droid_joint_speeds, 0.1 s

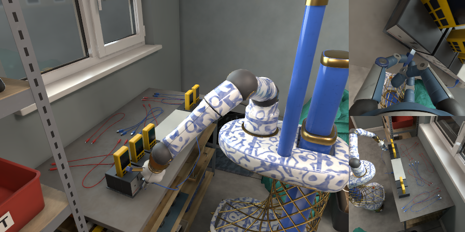R joints -87 60 -35 87 -4 40 153, 405 417 815, 48 -23 -85, 6 -95 29, 14, tips 0 -7 143, -18 -10 95, -6 17 148. Torso joints 529. Base. Camera -60 1016 1501, 43 -77 -47, -88 -47 -4

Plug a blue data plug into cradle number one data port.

[0.11, -0.02, 0.07, -0.08, 0.03, 0.05, -0.10, 0.91, 0.000, 0.000, 0.000, 0.000, 0.000, 0.000, 0.000, 0.000, 0.000, 0.000, 0.000, 0.000, 0.00]
